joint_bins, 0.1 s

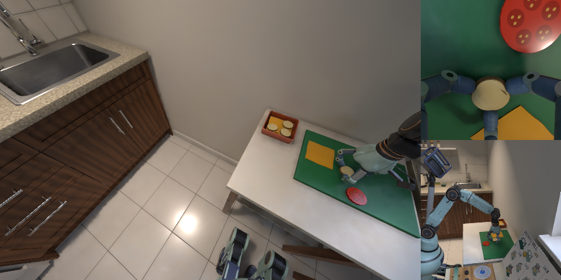R joints 11 17 94 3 56 -118, 494 -90 17, 0 0 -100, -28 96 0, 39, tips 0 -28 133, 24 14 133, -24 14 133. Torso joints 80. Base. Camera 66 246 514, 49 29 -82, 50 -86 0

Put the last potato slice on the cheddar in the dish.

128 126 127 128 131 128 64 128 128 128 128 128 128 128 128 128 128 128 128 128
